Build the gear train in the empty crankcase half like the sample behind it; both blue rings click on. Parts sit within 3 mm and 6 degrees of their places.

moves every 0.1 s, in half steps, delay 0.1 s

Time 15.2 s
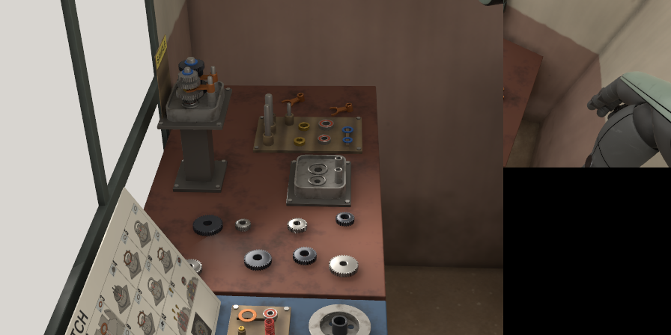C533 R578681771500600500410500544116t519487648i527625649m505626650r484626645e627671694

hold
R498502487500498500500
R494506469501496501500
R487512444500492503500
R483516420500488506500
R481520404500486506500
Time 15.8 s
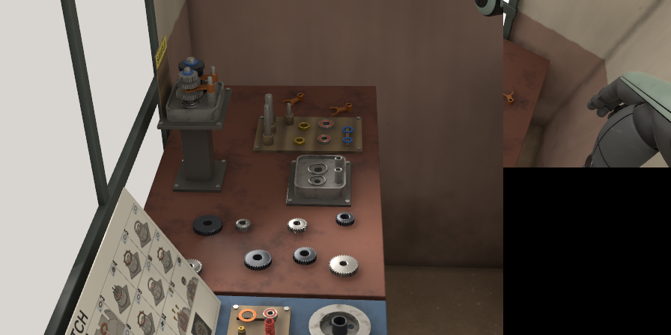C533 R576683762498600501408498540116t519487648i527625649m505626650r484626645e627675690

R481522399500486506500
R479522397499486504500
R476524397499486504500
R478524399499486504500
R478522396500484506500
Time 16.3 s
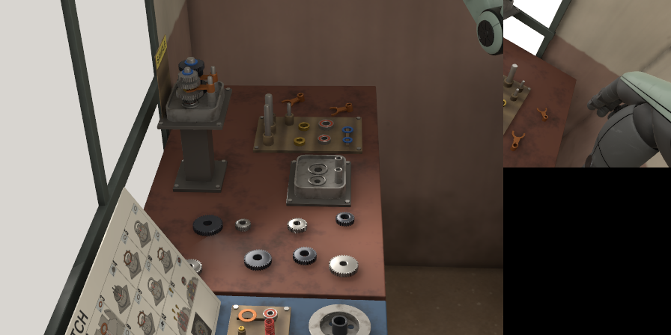C533 R569689732493600502404492526116t519487648i527625649m505626650r484626645e627693670

R479522397499484507500
R479522397497486506500
R479522397499486504500
R479524397499484504500
R476524397500484506500
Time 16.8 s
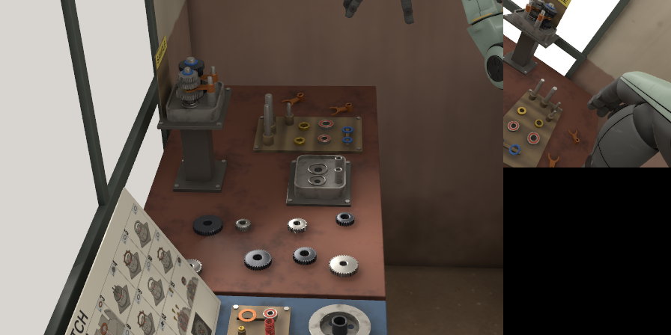C533 R563695704487599501402487513116t519487648i527625649m505626650r484626645e630704652

R476522397499486507500
R479522397499486507500
R481522399500484506500
R479522403500484506500
R479520406499486504500
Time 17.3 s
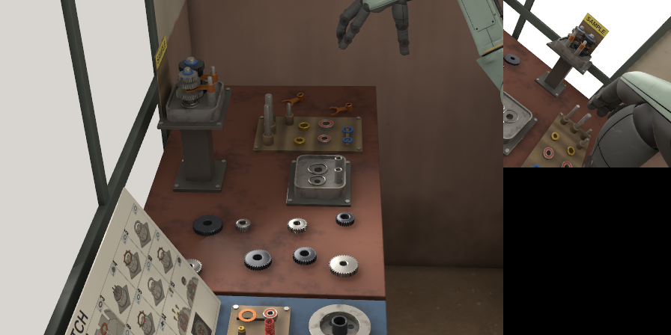C533 R557701678482598501402482500116t519487648i527625649m505626650r484626645e634710637

R484516424499490504500
R490512446499492504500
R494508469
hold
hold
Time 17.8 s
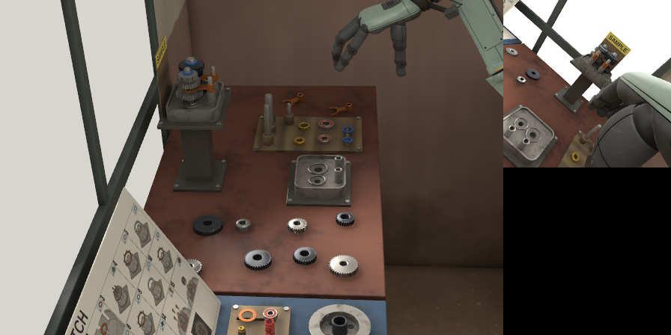C533 R554704663479598499402479493116t519487648i527625649m505626650r484626645e639712625

hold
B505500500
B516500500
B529500500
B536500500
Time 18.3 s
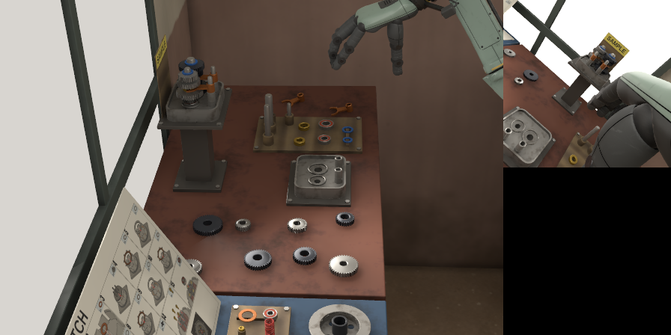C533 R551704664479598499403479493116t519487648i527625649m505626650r484626645e636712627

B533500500
B521500500
hold
hold
hold
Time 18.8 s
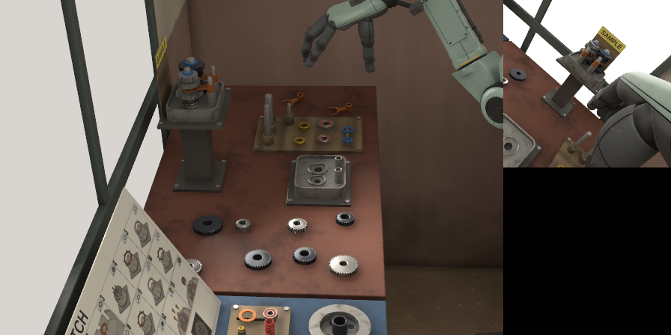C533 R539705670480598498402480493116t519487648i527625649m505626650r484626645e624712633

hold
hold
hold
hold
hold
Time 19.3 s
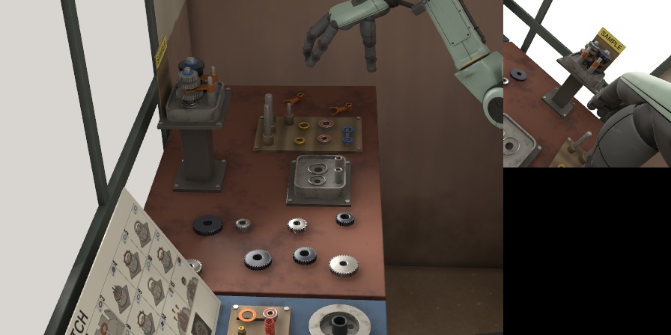C533 R539704670480598498402479493116t519487648i527625649m505626650r484626645e624712633

Rm500499500
Ri498500500m500486501r500492501
Ri495500500m500449485r500462497
Ri493500499m502433456r502429468
Rm503450448r502438444
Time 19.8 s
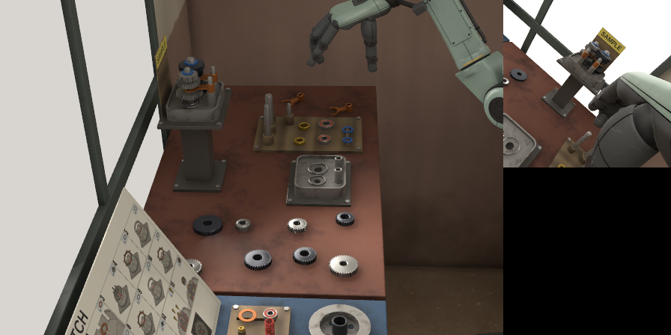C533 R539704670480598499402479493100t519487648i524625649m505586642r483597645e625712633

Rm502480463r504469443
Rr501494467
Rm500499493
Rm500500494
hold
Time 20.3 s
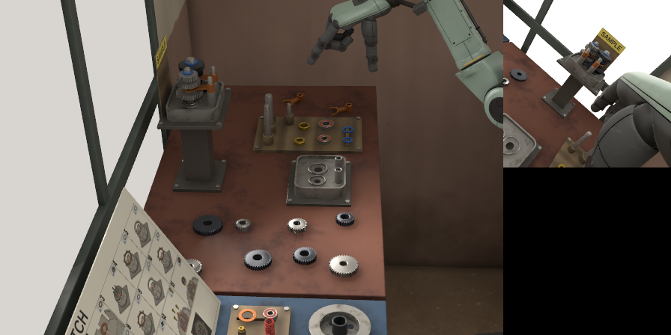C533 R540704670479598499402479493083t520487647i520625648m508552591r486549580e625712633

hold
hold
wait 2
R497514511501494499500t500501500i500495501
R495530526501488496500t500504501i500489502
R491550541501480496500t500507501i500488501
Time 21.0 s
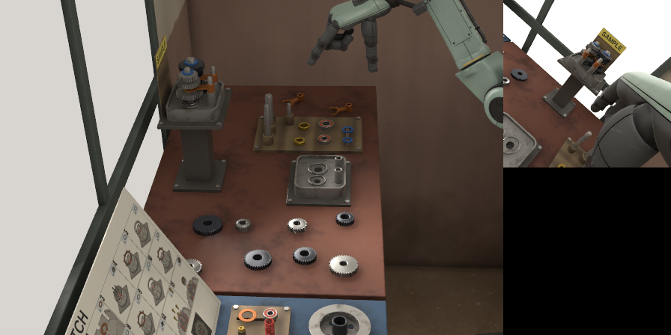C533 R539706671480598498403480489080t520488648i520622649m508552589r486549580e624712634

R489564553503472494500t500509501i500488501
R487574560504470493500t500510500i500490500
R486576564504468493500t500510500i500490498
R486578564504468493500t500510500i500490492
R486576561504468493500t500510499i501490487
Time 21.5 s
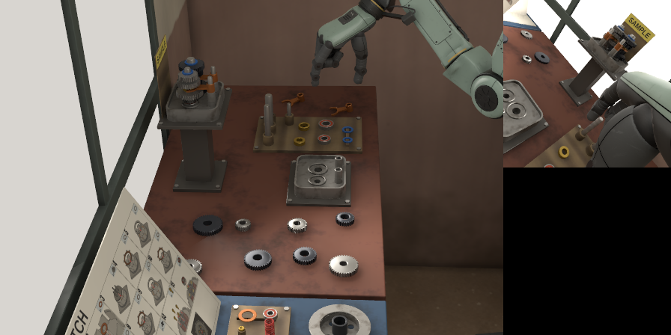C533 R536725687487599496408487463056t520503649i520602649m508552589r486549580e617709646

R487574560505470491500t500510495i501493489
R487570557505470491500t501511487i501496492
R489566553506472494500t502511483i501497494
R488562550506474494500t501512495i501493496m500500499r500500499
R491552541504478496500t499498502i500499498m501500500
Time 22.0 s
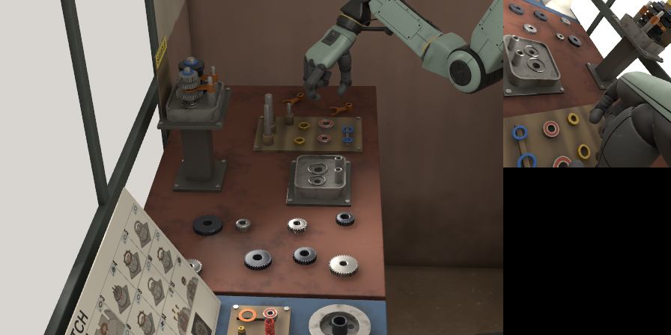C533 R533745703495600497422494438031t522521634i522590632m508552589r486549580e606701661

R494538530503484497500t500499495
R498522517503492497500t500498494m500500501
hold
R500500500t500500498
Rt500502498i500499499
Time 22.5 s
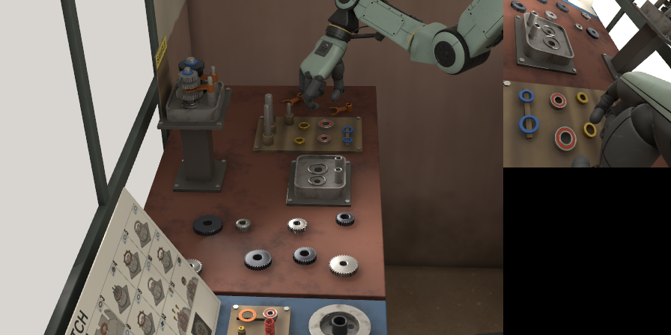C533 R532752708498600498429497430031t521521631i522590631m508552590r486549579e603697666

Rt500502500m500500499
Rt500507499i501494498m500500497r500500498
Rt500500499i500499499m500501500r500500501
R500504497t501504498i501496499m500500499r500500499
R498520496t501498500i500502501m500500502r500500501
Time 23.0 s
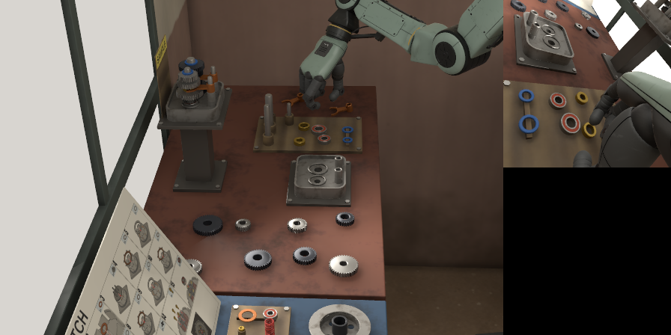C533 R532753708498600498428497430025t521526629i522587630m508553589r486549579e603697666

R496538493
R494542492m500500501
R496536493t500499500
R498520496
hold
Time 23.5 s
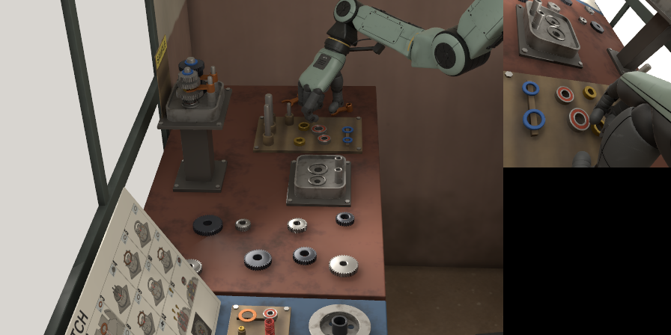C533 R531762707498600498429497430027t522524629i522588631m508553590r486549579e602697665

hold
hold
R500498500
R497490497500504500500
R496484490500512500500
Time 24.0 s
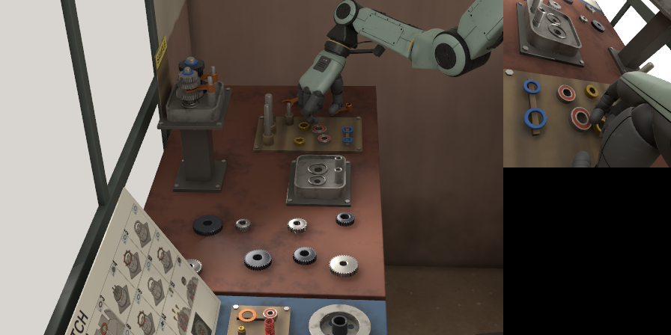C533 R531761706498600498428497430027t522524629i522588631m508553590r486549579e602697665

R492494482500522500500
R491506475500530500500
R489512473500534500500
R488514475500532500500
R491512483500524503500
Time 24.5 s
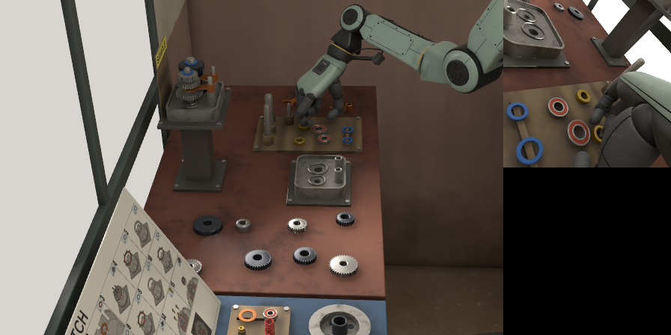C533 R529761701498600499413498450027t522524629i522588631m508553590r486549579e607703656

R496510490500514503500
R498516496500506500500
R500522497
R500516497
R500506500
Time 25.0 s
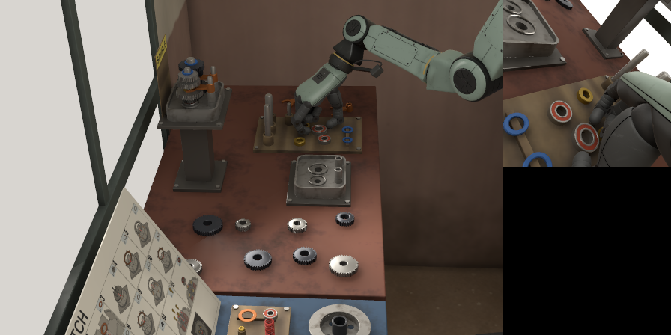C533 R528766699498600499409497459027t522524629i522588630m508553590r486549579e610705652

R500502500
Rt500504500i500496500
Rt500505500i500495500
Ri500495500
Rt500503500i501495500
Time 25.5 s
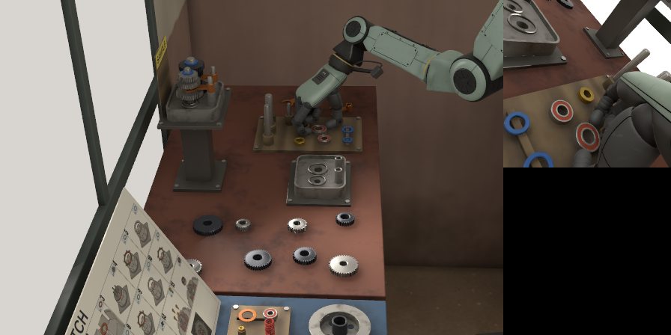C533 R528766699498600499409497459022t522528629i523584630m508553590r486549579e610705651

Rt500498500i500499500
Rt500500499i500498499m500500499r500500499
Rt500502499i500497499m500499496r500500496
hold
Rt500504499i500496499m500500496r500500496
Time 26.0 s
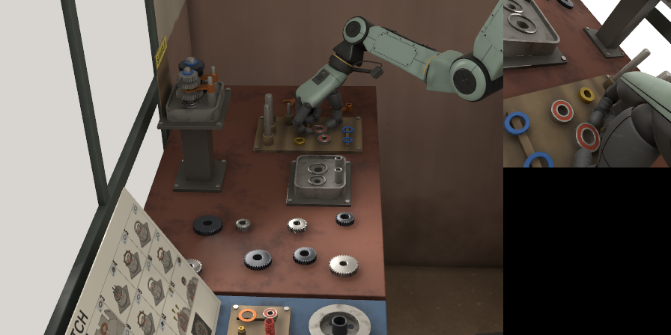C533 R528766699498600499409497459020t522529628i523582630m508552587r486549577e610705651

Ri501496499m500500496r500500497
Ri501495499m500500496r500500497
Rm500500496r500501497
hold
R500492500t500502500m500500497r500501497
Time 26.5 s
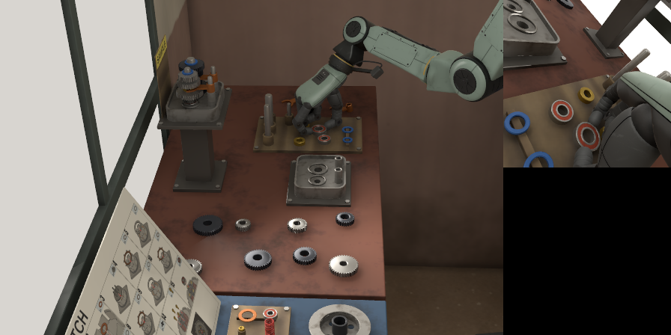C533 R528766699497600499409497459018t522530628i523582630m508552581r486549572e610705651

R500474500
R498450496m500501498r500501498
R500428486
R498432462500498500500
R494458431500496500500
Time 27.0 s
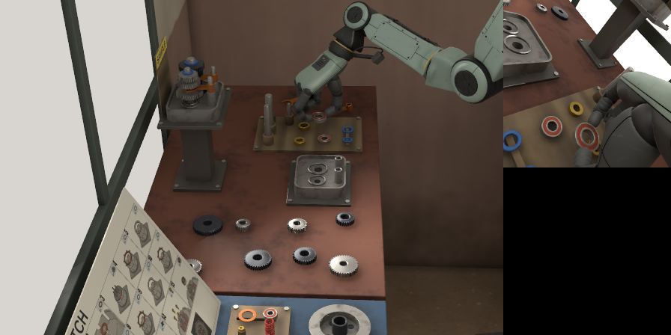C533 R527754697497600499409497459019t522530629i523582631m508553578r486551569e610706650

R491482408499496499500
R492492398499494499500
R492494398499494501500
R493496400499494501500
R492494404
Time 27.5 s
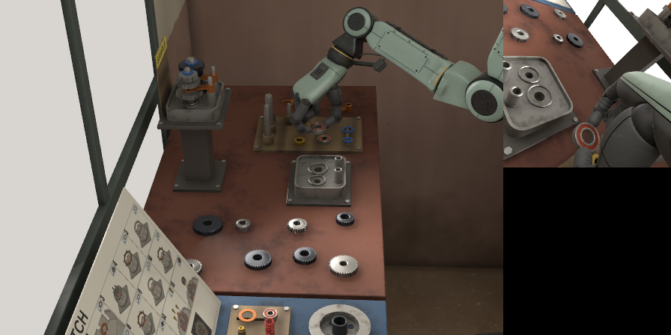C533 R525749668497600500411497454019t522530629i523582631m508553578r486551569e617711635

R492494410497496500500
R494496425497494500500
R496496446
R498498468
hold
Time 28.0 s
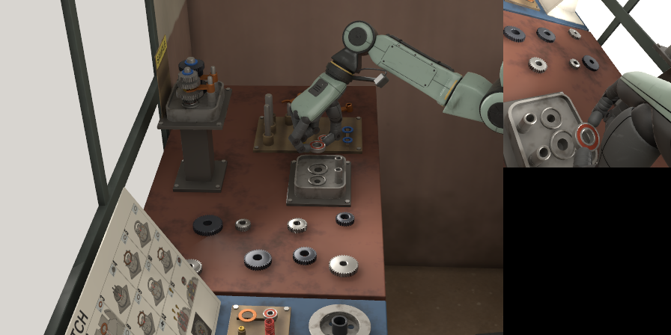C533 R524748650498600499413497451019t522530629i523582631m508553578r486551569e621712629

hold
hold
hold
R500516497501500499500
R501534496501500496500
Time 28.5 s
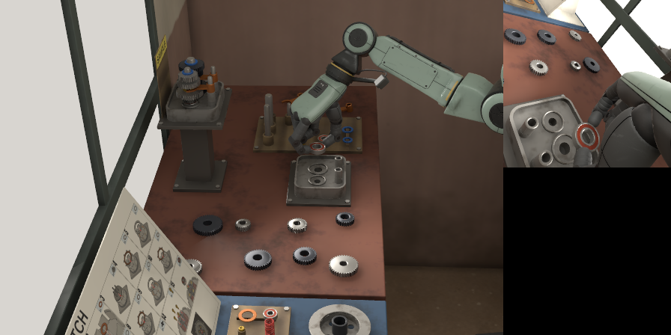C533 R523749650498600499413498451019t522530629i523582631m508553578r486551569e621712629

R503544494501500496500
R503544497503500497500
R501534499t501503499m500501499
R500520500t501502499i500497499
R500508500t500501500i500499500m500499500
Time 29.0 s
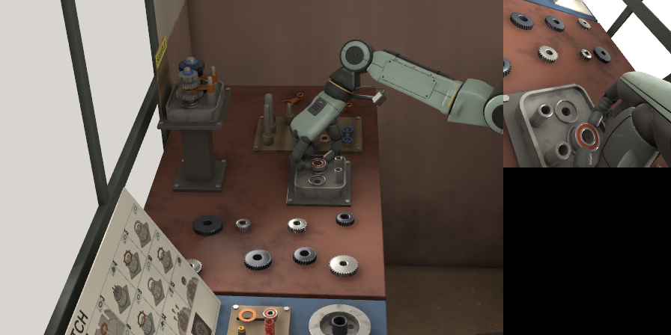C533 R524759650500600500413500451019t523530629i523582631m508554577r486551569e622712628

Rt499500500i500501500m500499501
Rt499499500
R500500500t500499500
Rt500499500i500500499
Ri500501500
